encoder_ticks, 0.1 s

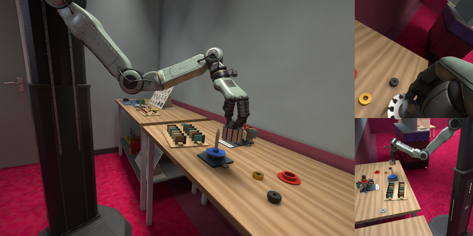R joints -40 36 79 -32 -93 60, 662 364 217, 4 7 -100, 90 -44 1, 25, tips 19 32 149, 31 77 150, 8 75 150, -14 52 67. Torso joints 768. Base. Camera 923 -235 372, -66 71 -24, 73 69 6
1589,2453,2950,1683,986,2733,25,19,32,149,31,77,150,8,75,150,-14,52,67,768,0,0,2048

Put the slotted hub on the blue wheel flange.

1538,2448,2985,1660,928,2766,10,21,53,142,30,66,147,7,65,145,-14,52,67,768,0,0,2048
